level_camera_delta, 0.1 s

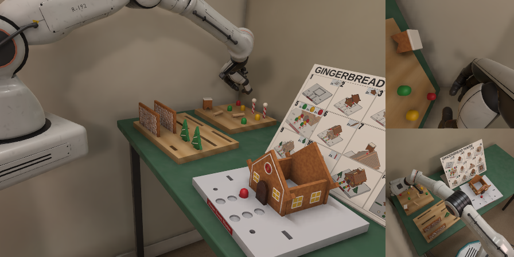R 218 315 1228, 52 80 31, -50 -1 87, 15, tips 24 40 155, 24 93 157, 8 61 105, -14 57 94, -31 56 84. Base. Camera 1181, 1 37 93, 100 -3 0

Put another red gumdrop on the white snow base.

R501520519502490497500t500500500i500500500m500500500r500500500l500500500 B500500500
